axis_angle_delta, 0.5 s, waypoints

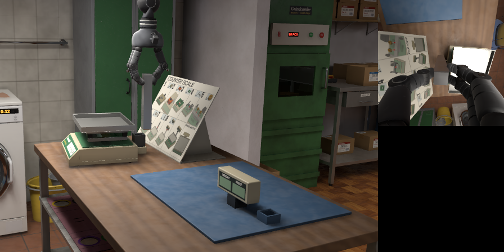R 834 66 287, -1 0 -100, -98 20 1, 24, tips 0 -24 176, 15 22 178, -15 23 178. Base. Camera 44 -1461 493, 53 82 -21, 85 -53 3

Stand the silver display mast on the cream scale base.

position: -0.1 6.4 -1.3; rotation: 0.39 -0.56 -0.73 0.7; gripper: 0.9; thumb: 0.0 2.3 -0.9; index: 0.0 -1.8 -0.6; middle: 0.0 -1.7 -0.6
base: 0.0 0.0 0.0
